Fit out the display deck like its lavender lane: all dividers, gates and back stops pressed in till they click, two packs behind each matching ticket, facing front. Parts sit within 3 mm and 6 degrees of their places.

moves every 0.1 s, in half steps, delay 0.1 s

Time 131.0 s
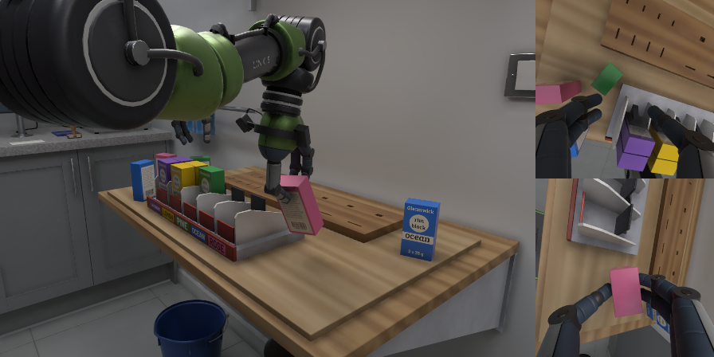C515 R509549414517586547543450575029t500477645i512523646m488523647e466501326 L451544519518598500582485446062t500540646i512461646m488461647e407498442

R475460521482390454500 L495514557421402510500
R473458524476390457500 L496516545427412514500
R471456524469390460500 L496518533438426516500
R467458528463390466500 L498522518453446514500
R466462531458392471500 L499520508471466510500
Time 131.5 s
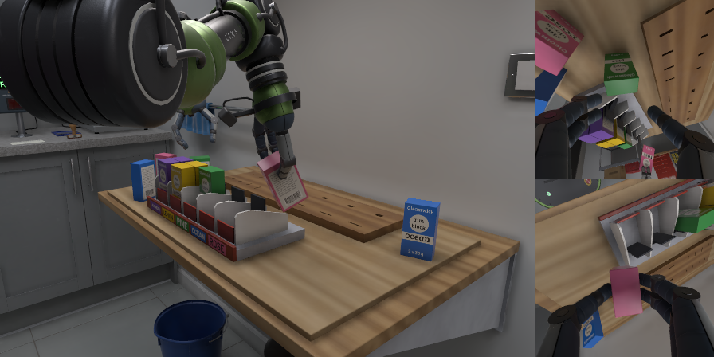C515 R503540420507590542454465582029t500477645i512523646m488523647e468501328 L450548530524588458596484521062t500540646i512461646m488461647e408489463

R462468535453392478500 L498514502487482506500
R461474537451390480500
R461480539452390486500 L499500496
R461488537452390490500 L499498496500500500500
R463494537453390494500
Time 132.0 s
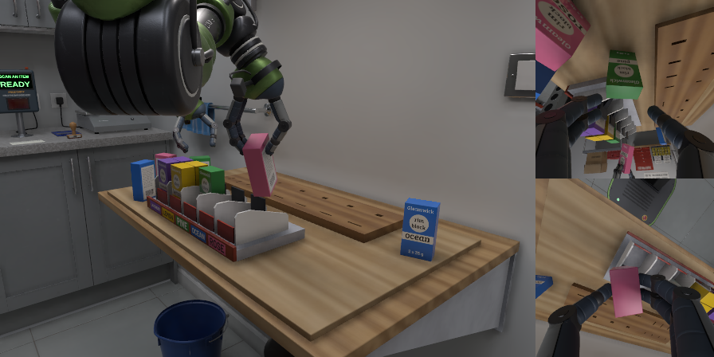C515 R494534429499600508402498522029t500477645i512523646m488523647e470500343 L450550531526584453594490534062t500540646i512461646m488461647e408487467

R464498535453392498500
R473504528458404503500
R480508519462418505500
R489516509474442505500
R492520503484464504500
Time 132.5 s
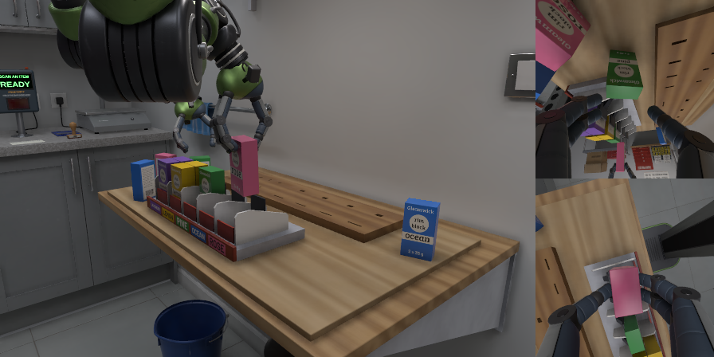C515 R487535435506597475414492450029t500477645i512523646m488523647e469498355 L450550531526584452594490534062t500540646i512461646m488461647e408487467

R498516498
R498506498498494500500
R500500498
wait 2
R499498496
hold
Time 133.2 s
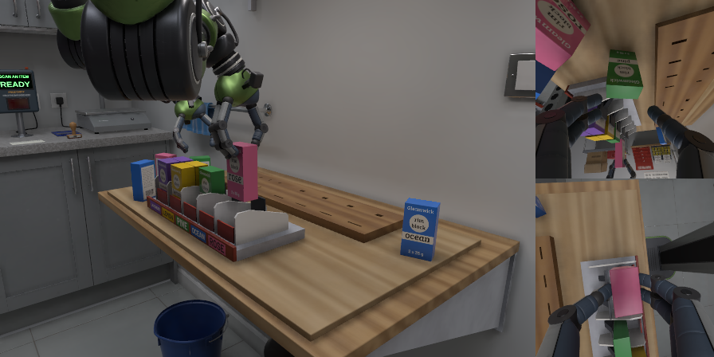C515 R487537436508595471420489441029t500477645i512523646m488523647e469497356 L450550531526584452594490534062t500540646i512461646m488461647e408487467

R501498494
hold
hold
L499498496
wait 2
R504516499500500502500 Lt500508500i500491500m500492500
R506536503 Lm500491500
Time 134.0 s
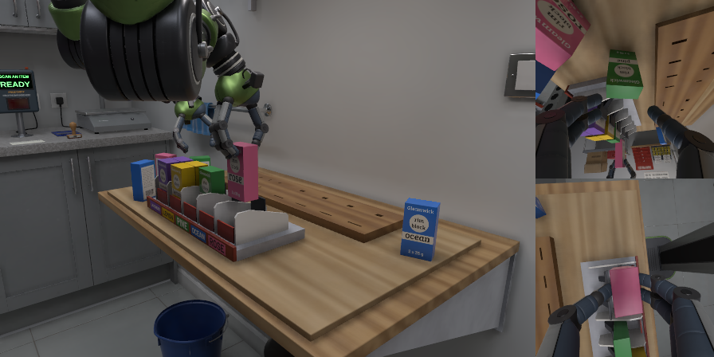C515 R487537435508595471420489441029t500477645i512523646m488523647e469498356 L450550531526584452594490533062t500540646i512461646m488461647e408487467

R511556507
R511566507502500502500i500492498m500490497
R511566507
R509558505
R506542503
